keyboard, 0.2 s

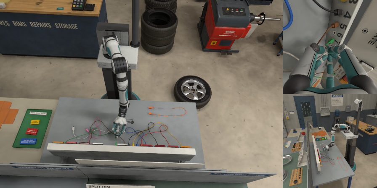R -135 1461 553, -19 54 -82, -67 -68 -29, 5, tips 0 -16 146, 6 -6 141, 6 5 142, -4 8 143, -15 3 144. Base. Camera 2393, 3 84 54, 100 -4 0

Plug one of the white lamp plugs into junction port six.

> d13 f6 s25 k1 q2 z11 thumb 0 1 -1 index -1 1 -1 middle 0 -1 -1 ring 1 -2 -1 little 2 0 -1
